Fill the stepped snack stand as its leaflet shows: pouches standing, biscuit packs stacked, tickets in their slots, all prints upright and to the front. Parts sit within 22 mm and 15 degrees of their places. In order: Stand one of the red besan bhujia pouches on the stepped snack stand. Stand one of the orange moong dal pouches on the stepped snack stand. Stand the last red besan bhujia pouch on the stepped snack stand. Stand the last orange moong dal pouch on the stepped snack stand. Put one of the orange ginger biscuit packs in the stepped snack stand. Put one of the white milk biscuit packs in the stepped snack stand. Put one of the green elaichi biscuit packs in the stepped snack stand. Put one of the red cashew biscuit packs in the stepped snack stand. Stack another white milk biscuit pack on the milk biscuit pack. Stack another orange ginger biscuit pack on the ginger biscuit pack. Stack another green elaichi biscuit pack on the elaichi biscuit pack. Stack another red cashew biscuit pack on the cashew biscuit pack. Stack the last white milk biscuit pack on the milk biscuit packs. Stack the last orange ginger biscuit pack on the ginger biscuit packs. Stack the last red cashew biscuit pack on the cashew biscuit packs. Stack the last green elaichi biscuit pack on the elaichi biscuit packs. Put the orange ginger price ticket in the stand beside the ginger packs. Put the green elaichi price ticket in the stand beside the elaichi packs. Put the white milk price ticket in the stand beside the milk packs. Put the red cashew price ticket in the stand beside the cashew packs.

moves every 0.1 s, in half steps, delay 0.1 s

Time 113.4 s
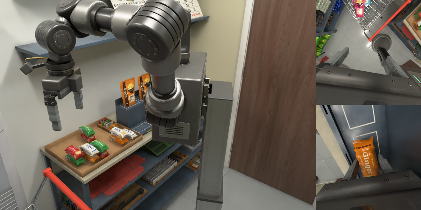C527 R496733672500600500423500564063e529611663 L437585408500600500521500598110e497521386

hold
R500490500
R499472498
R503454495
R508440491
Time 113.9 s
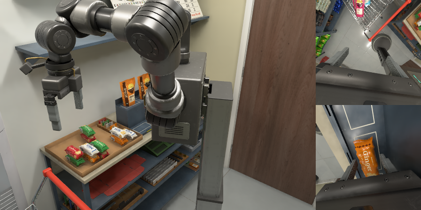C527 R496729672500600500423500564067e530610663 L437585408500600500521500598110e497521386

R500432471499512502500
R484432440497534503500
R462444415495554506500
R440462403493566506500
R429478402494570508500
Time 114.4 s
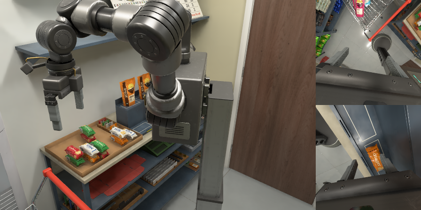C527 R492714658496600499444499583067e541603663 L437585408500600500521500598110e497521386

R424484406497574509500
R426484412497574509500e432508502
R427484415497574509500
R425482416499576511500
R426484414501576510500
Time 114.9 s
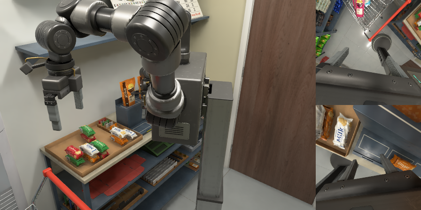C527 R472709635487599501507500600067e526605664 L437585408500600500521500598110e497521386

R419484418503572510500
R412488428502568508500
R421500451502554506500
R440516474503534503500
R469522493502516501500
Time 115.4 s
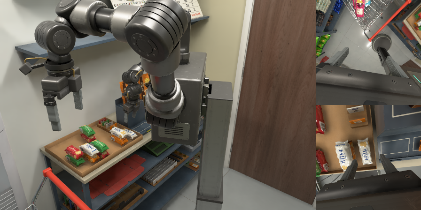C527 R451708617484598513561500580067e491611655 L436585408500600500521500598110e497521386

R485514500
R497506503
hold
hold
hold
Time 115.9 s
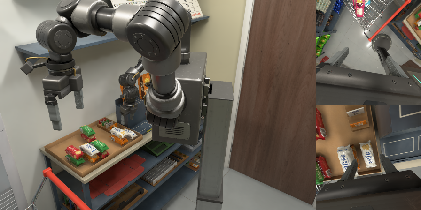C527 R449710617484598513563500578067e489612654 L437585408500600500521500598110e497521386

R499500498500502500500
R500504500
R499516498500498500500
R501532496500494500500
R501548496500492500500e496524493
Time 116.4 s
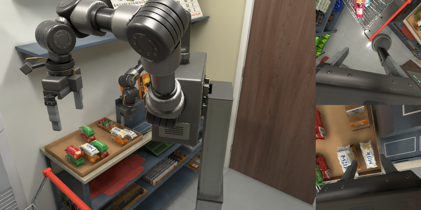C527 R448713616484598513562500579067e488614653 L437585408500600500521500598110e497521386

R499556496500494500500e496528493
R499554498e496526493
R499546498e498526492
R502538499
R502532499
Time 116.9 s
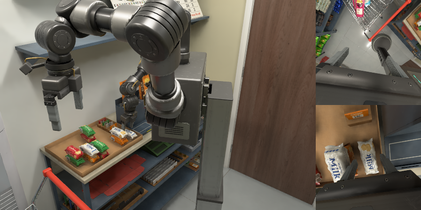C527 R448726616484598513560500580067e487621650 L437585408500600500521500598110e497521386

R500520500
hold
R500500500
R500498500500500500460
R500500500500500500460
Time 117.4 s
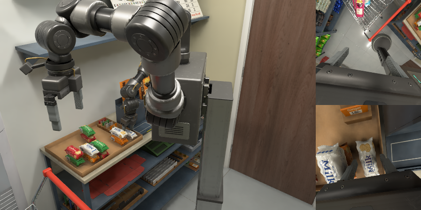C527 R448729616483598513560500580067e487623650 L437585408500600500521500598110e497521386

R500500500500500500462
hold
R500498500
R500486500
R500468500
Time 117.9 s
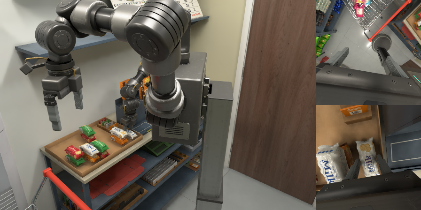C527 R448728616484598513560500580049e487622650 L437585408500600500521500598110e497521386

R500450500
R502438499
R500442500
R500456500
R500478500
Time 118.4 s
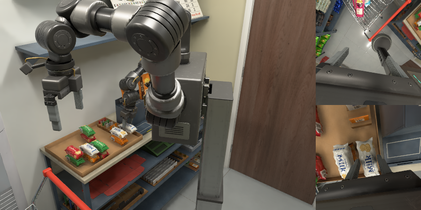C527 R448714616483598513559500580049e488615653 L437585408500600500521500598110e497521386

R500492500
hold
hold
hold
R513482500500502500500
R528462502500508500500
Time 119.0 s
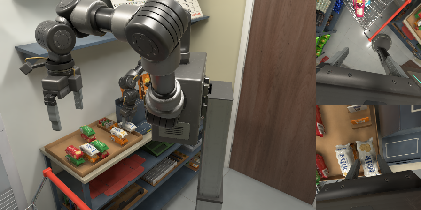C527 R448714616484598513560500580049e488614653 L437585408500600500521500598110e497521386

R546438515500516500500
R559420528500524500500e548448527
R564408548500530500500e571438535
R565406564500534500500e587428532
R572426581499538498500e610444532
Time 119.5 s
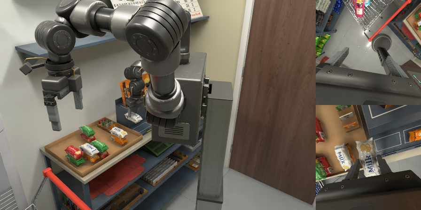C527 R462694623485598515574501568049e504600660 L437585408500600500521500598110e496521386

R577448590499542498500
R586474599499544498500
R585492604502544499500
R588506605502544499500
R587516601502544499500
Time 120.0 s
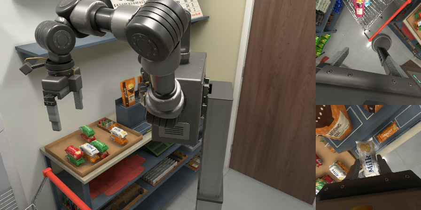C527 R481685645492598519592500539049e533598664 L437585408500600500521500598110e496521386

R586528599500546500500
R581538597502546499500
R582544599502546499500
R582546599502546499500
R581544597500544500500e538508487
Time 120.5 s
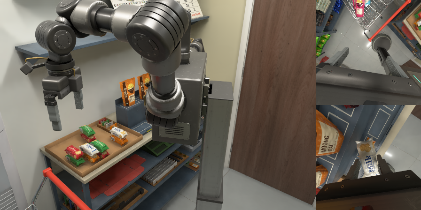C527 R503693672501598520600500498049e558601660 L437585408500600500521500598110e497521386

R584546598502544499500e526510490
R581546597502542501500e513510494
R581546597502540501500
R579544597502536499500
R579544597502536499500e446490520
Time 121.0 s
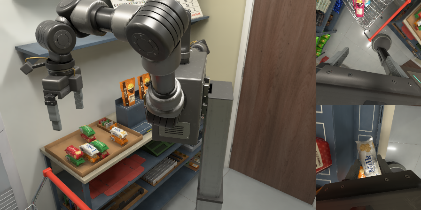C527 R527707699508598518590500457049e561603658 L437585408500600500521500598110e496521385

R575542598502532499500e422494525
R569542596502526499500
R551540587502518499500
R533540574502510499500
R516540552
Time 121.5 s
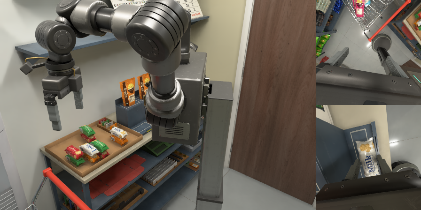C527 R543717721512598516578500437049e542606663 L437585408500600500521500598110e497521386

R503540530e469580486
R495536518e485578484
R495536512
R495524506
R498512501
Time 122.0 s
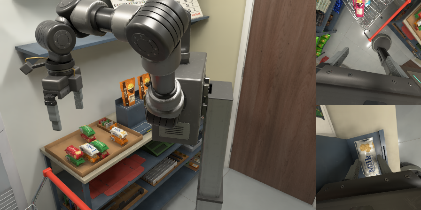C527 R545726730513598516577500436049e533626659 L437585408500600500521500598110e497521386

hold
hold
hold
hold
R500502500500500500517
hold
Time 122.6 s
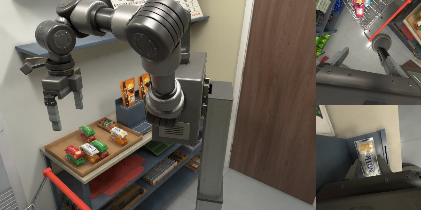C527 R545728730513598516577500436049e533629659 L437585408500600500521500598110e496521386

hold
hold
R500498500
R500482500
R501460498
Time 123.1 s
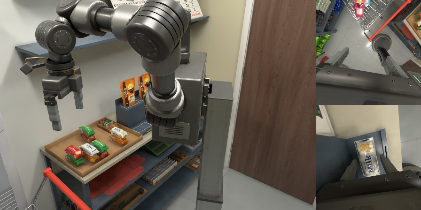C527 R545728730513598516577500436066e533629659 L437585408500600500521500598110e496521386

R501440489
R499430477500498500500
R480432448498492501500
R450438417498484499500
R423446402498478499500e584440487 Le498500501
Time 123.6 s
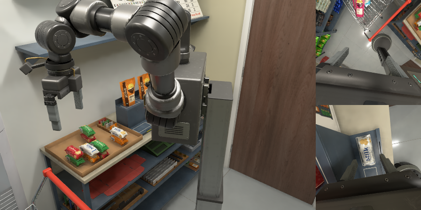C527 R542712723512598517579501439066e542607663 L437585408500600500521500598110e496521386

R412452401500476500500
R406456403499476498500
R400458403498474501500
R404462403498474501500
R406464403498474501500
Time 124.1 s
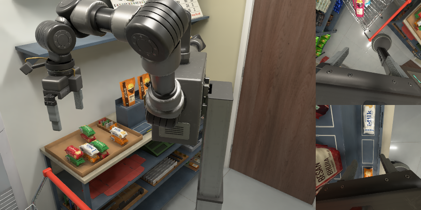C527 R516699695508598520592500461066e556596660 L437585408500600500521500598110e496521386

R406472401498472501500
R403482398498470501500
R403492398499470498500
R400498396499470498500
R400502396498468501500
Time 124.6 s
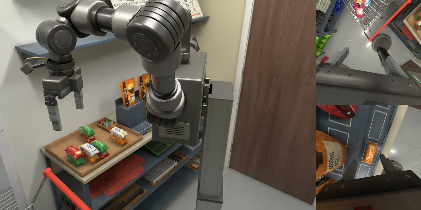C527 R492694669503598521599500486066e543600663 L437585408500600500521500598110e496521386

R402502396498468501500
R405502399500470500500e383526500
R404502397500470500500e371512493
R403500398500468500500e361496483
R402500396499468498500e349480470
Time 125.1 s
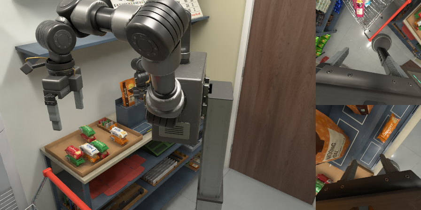C527 R469695645497598521599501512066e519605663 L437585408500600500521500598110e496521385

R401500398499468498500e345462457
R400502403498470501500e356458443
R393506415498472501500e373474438
R385512428500472500500
R377518445500472500500
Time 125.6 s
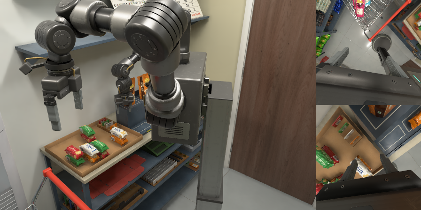C527 R438696618492598519591500541066e476598647 L437585408500600500521500598110e496521385

R367520460498472501500
R363520474498474501500
R361520481501476502500
R366518484501478502500
R375516485501482502500
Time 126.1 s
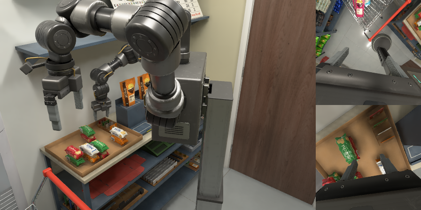C527 R407701611488598517581499559066e459602632 L437585408500600500521500598110e496521385

R396514487499486502500
R422510492499490502500
R456506499501494502500
R480504502
hold
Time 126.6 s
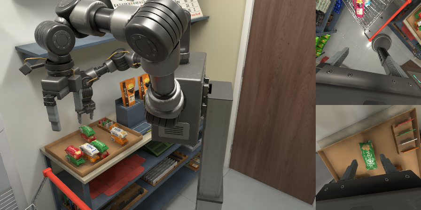C527 R386704608486598515574500567066e447607615 L437585408500600500521500598110e496521385

R499500502
hold
R500500500
hold
hold
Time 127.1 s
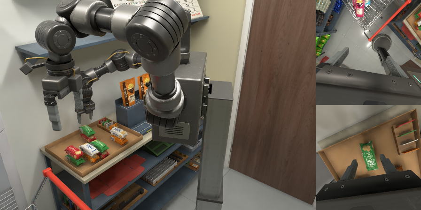C527 R385704609486598516574500567066e446607614 L437585408500600500521500598110e496521385

hold
R502516499500498500500
R505534496
R505550494500496500500
R503556495
R501554498
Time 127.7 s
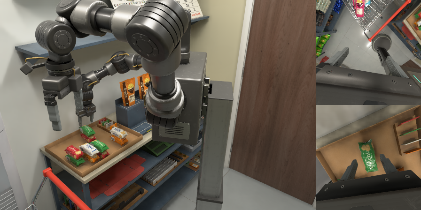C527 R386710608486598515573500568066e446611613 L437585408500600500521500598110e496521385

R500546500
R500538500
R500532500
R500520500
hold
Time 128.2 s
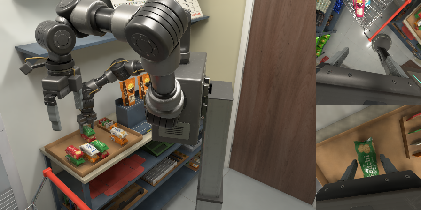C527 R386722608486598515573500569066e446620608 L437585408500600500521500598110e496521385

hold
R502500499500500500460
R502500499500500500460
R500498500500500500460
R500498500500500500461
hold
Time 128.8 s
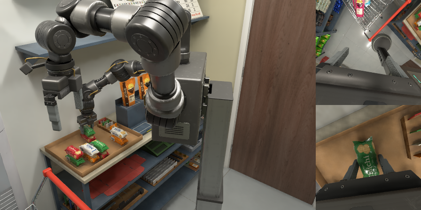C527 R386723608486598515573500569050e446621608 L437585408500600500521500598110e496521385

R500500500
R500498500
R500484500
R500468500
R500450500
R500438500
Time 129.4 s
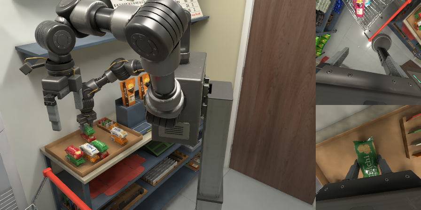C527 R386720608486598515573500569050e446619610 L437585408500600500521500598110e496521385

R502442499
R502456501
R500476500
hold
hold
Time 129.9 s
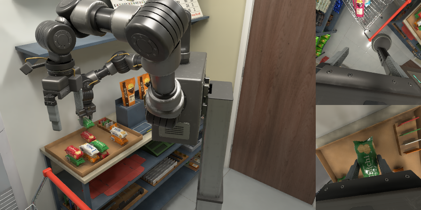C527 R386707608486598515573500569050e447610614 L437585408500600500521500598110e496521385

hold
hold
R521496500500504500500e510490518
R546494501500512500500e517486535
R578492502500524500500e534486557
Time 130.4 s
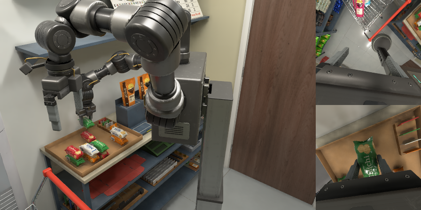C527 R389707608486598516574500567050e449609618 L437585408500600500521500598110e496521385

R605492502500534500500e542494565
R622492503499544498500e549498567
R633494504498552499500e549502560
R637498503499558498500e542490550
R637500503499560498500e534484538
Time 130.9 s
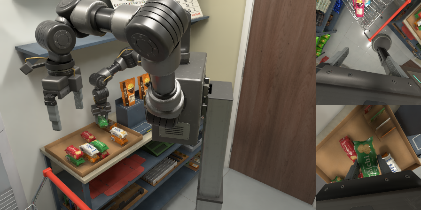C527 R418705608492598519593501535050e461607634 L437585408500600500521500598110e496521385

R634500508499562498500e534480536
R633500519499564498500e541486538
R630504538499566496500
R620508558499564498500
R606524575499560498500
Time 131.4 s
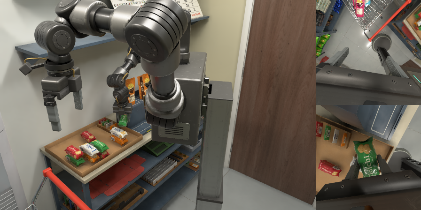C527 R448706612502598520599501485050e470604643 L437585408500600500521500598110e496521385

R590542586499558498500
R574560586499550498500
R561570584502542499500
R542568571502526499500
R523562556501512502500
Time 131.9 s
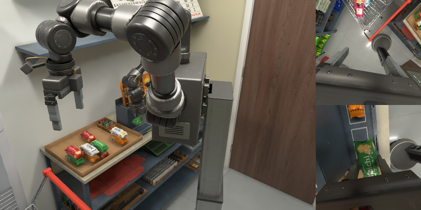C527 R471718633513598516581499441050e494611656 L437585408500600500521500598110e496521385

R507550536501504502500
R500540521
R493534512
R495530510
R495516506
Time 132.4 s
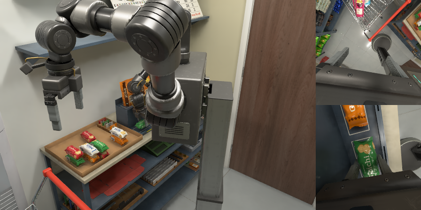C527 R473731643513598516577500436050e497617656 L437585408500600500521500598110e496521385

hold
R500502500
hold
hold
R500502500500500500516
hold
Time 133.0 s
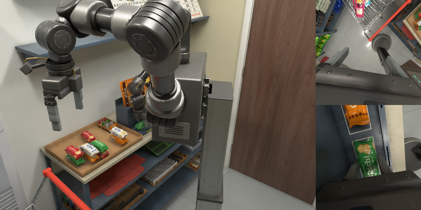C527 R473733644513598516577500436050e497619656 L437585408500600500521500598110e496521385

hold
hold
hold
hold
R500488500
R502470499
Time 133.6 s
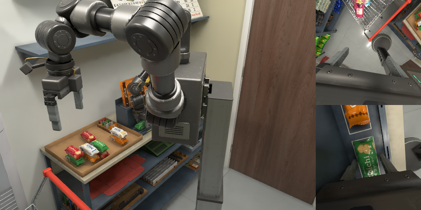C527 R473733644513598516577500436066e497619655 L437585408500600500521500598110e496521385

R503450495
R505434490
R497424470496510501500
R483424436493530504500e490464503
R460432408492548509503e462470491
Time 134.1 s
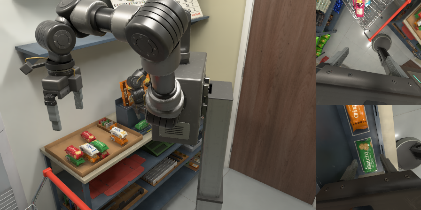C527 R473720641513598515575500434066e501612658 L437585408500600500521500598110e496521385

R440446397492556509500
R421460396493562511500
R408470400491568513500
R396480416494572516500
R382488433495576518500
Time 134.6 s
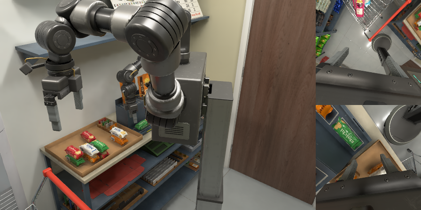C527 R454706614506600502527501404069e483608651 L437585408500600500521500598110e496521385

R374496450498576520500e430506454
R369498468501574518500
R364502478503570518500
R364508484505568517500
R371522488509564516500
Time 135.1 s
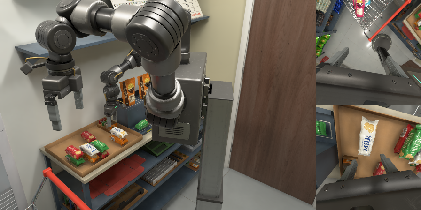C527 R424705604492600503468500405069e468610640 L437585408500600500521500598110e496521385

R382538489508556514500e430530414
R403544491507544510500
R427536495506530507500
R456526499506518505500e478530454
R480512502e494522481
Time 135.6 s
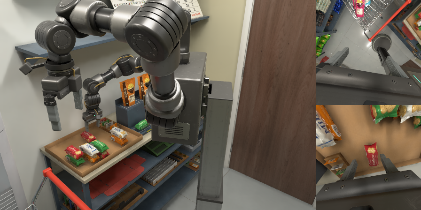C527 R394714600487598514428500431069e451619617 L437585408500600500521500598110e496521385

R495506504e500516494
R497500503501500502500
hold
hold
hold
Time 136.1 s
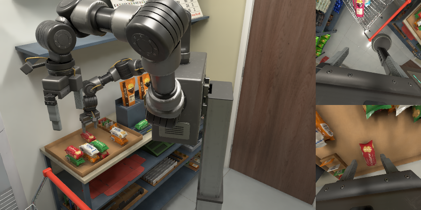C527 R393715601486598515427500432069e451621616 L437585408500600500521500598110e496521385

R489512514
R478524525500498500500
R470542532500496500500
R469554530
R481558520500498500500
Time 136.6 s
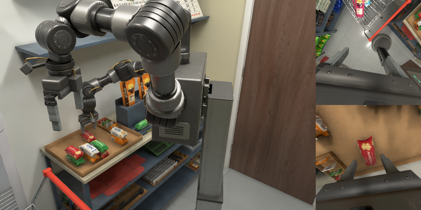C527 R389720605486598515428500431069e449624613 L437585408500600500521500598110e496521385

R492552509
R498544501
R500536500
R502522499
R500508500
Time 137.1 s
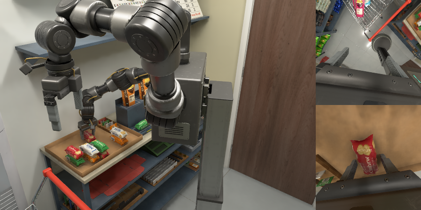C527 R386734607486598515428500430069e448634602 L437585408500600500521500598110e496521385

hold
R500500500500500500460
R500500500500500500460
R500500500501500502462
hold
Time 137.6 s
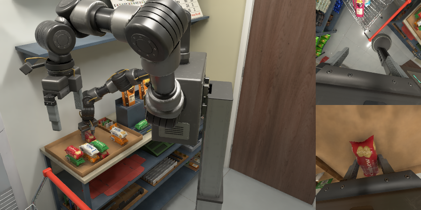C527 R386734607486598515428500430050e448634602 L437585408500600500521500598110e496521385

R502498499500500500500
R500486500
R500470500
R500450500
R501438502
